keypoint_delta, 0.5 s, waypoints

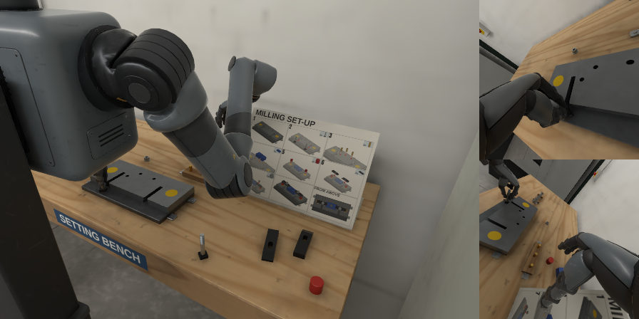R -21 416 943, 0 100 0, -75 0 66, 96, tips 17 -13 122, 29 106 123, 6 107 125, -18 107 121. L -450 575 874, -1 100 0, 22 0 -98, 1, tips 17 -36 123, 24 -55 125, 6 -54 124, -13 -41 57. Base. Camera 637, 1 49 87, 100 -2 0

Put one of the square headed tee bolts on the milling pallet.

R500500500r500500500 L499498498498501505501501496t503484494i499510496m500506497r500498499 B500500500
